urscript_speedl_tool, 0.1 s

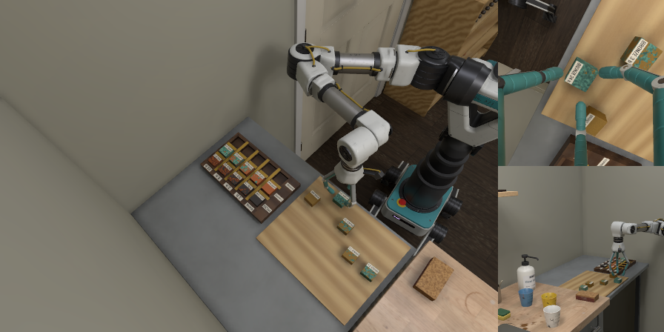R 193 1076 484, 0 100 0, -74 0 -68, 53, tips 0 -33 199, 29 17 200, -28 16 200. Base. Camera 1145, -10 87 49, 99 11 0

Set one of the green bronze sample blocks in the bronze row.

speedl(in_tool([0.004, 0.002, 0.057, 0.00, 0.00, 0.00]), a=5)
rq_move(173)
set_thumb([0.000, 0.000, 0.000])
set_index([0.000, 0.000, 0.000])
set_middle([0.000, 0.000, 0.000])
set_base([0.000, 0.000, 0.00])
